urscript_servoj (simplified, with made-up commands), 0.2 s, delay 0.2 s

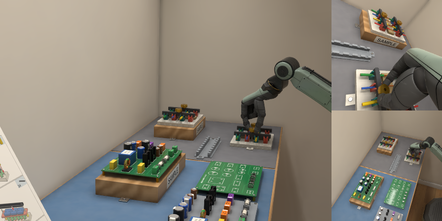R joints 14 6 113 -11 -84 17, 576 -149 920, -1 1 -100, 83 -56 -1, 10, tips 19 35 149, 21 74 150, 8 54 76, -13 51 68. Torso joints 707. Base. Camera 398 1484 1320, 30 -93 -21, -95 -31 2
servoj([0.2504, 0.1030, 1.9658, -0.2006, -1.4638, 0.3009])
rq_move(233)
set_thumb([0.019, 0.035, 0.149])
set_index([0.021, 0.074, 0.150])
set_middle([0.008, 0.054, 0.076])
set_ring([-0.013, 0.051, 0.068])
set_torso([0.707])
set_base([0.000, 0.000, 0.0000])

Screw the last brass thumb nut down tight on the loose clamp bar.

servoj([0.2243, 0.1059, 1.9583, -0.2618, -1.4782, 0.3856])
rq_move(255)
set_thumb([0.023, 0.051, 0.145])
set_index([0.023, 0.060, 0.145])
set_ring([-0.013, 0.052, 0.068])
set_base([0.000, 0.000, -0.0002])
